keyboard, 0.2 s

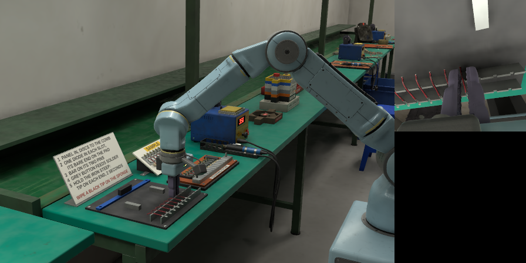R -58 519 1213, 0 100 0, 45 0 89, 8. Base. Camera 546, 0 28 96, 100 -1 0

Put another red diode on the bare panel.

> d1 x8
